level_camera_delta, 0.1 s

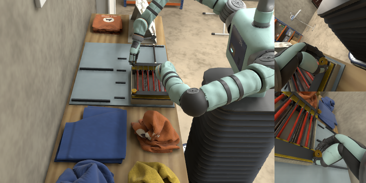R 23 844 1220, 0 100 1, -44 1 -90, 18, tips 12 23 104, 20 52 105, 5 54 105. L 205 845 982, 0 100 -1, -44 -1 -90, 19, tips 13 -24 104, 21 -55 105, 6 -55 104. Base. Camera 927, 3 66 75, 100 -5 0

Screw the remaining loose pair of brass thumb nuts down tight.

R499500498499555501485t501513496i499492497m500490496 L500499501501555499485t501485495i498509497m500506498 B500500500
